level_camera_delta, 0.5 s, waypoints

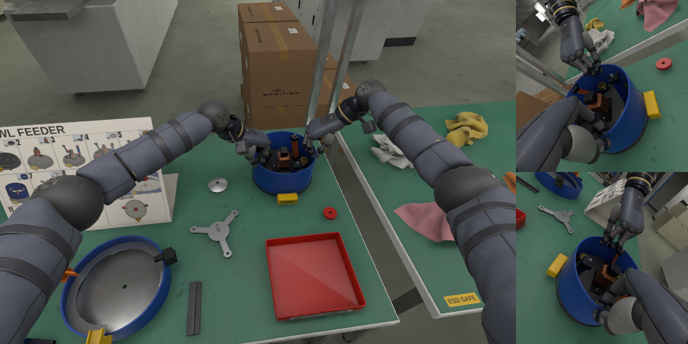R 176 508 534, 0 100 -1, -100 0 6, 0, tips 15 41 124, 17 52 124, 5 51 125, -10 42 57, -22 41 52. L -3 507 491, 0 100 0, -86 0 -50, 0, tips 14 -41 124, 23 -52 126, 1 -52 124, -10 -40 58, -21 -40 52. Base. Head -6 48. Camera 1438, 0 74 67, 100 0 0

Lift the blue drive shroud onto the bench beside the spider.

R500441500500500500500t503532483i503486494m499484490r500501499l500501499 L500442500500500500501t505468482i496519491m503513493r500498498l500499499 B500500500 E500500
